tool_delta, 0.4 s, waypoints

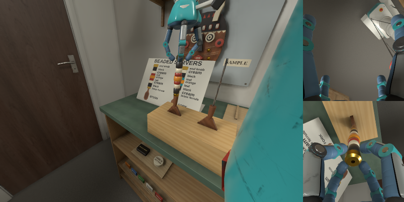R 88 14 338, 1 100 0, -98 1 22, 30, tips 0 -22 122, 22 0 123, 0 22 123, -22 0 123. L -390 -170 37, 0 100 0, 66 0 75, 126, tips 0 73 123, 73 0 123, 0 -73 123, -73 0 123. Base. Head -49 26. Camera 1104, 0 44 90, 100 0 0

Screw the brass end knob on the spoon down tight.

R500500500500500487497t500503500i496500500m500497500r503500500 L500499500500500500500 B500500500
